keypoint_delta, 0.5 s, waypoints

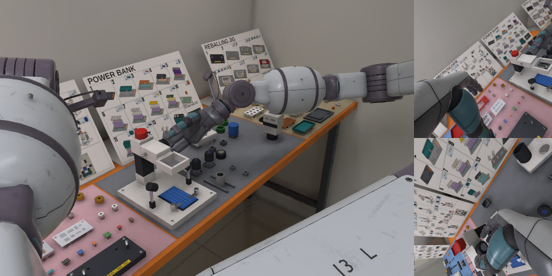R -119 468 861, -66 2 -75, -37 86 35, 44, tips 21 27 153, 30 93 155, 6 89 154. L -291 384 572, 0 100 0, 50 0 -87, 116, tips 22 10 153, 30 -126 154, 6 -127 154. Base. Camera 608, -1 47 88, 100 2 0

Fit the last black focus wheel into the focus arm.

R571456570528567481529548497t500500500i500495500m500500500 L567502593499500545502501451t500479501i500520501m500521500 B500500500
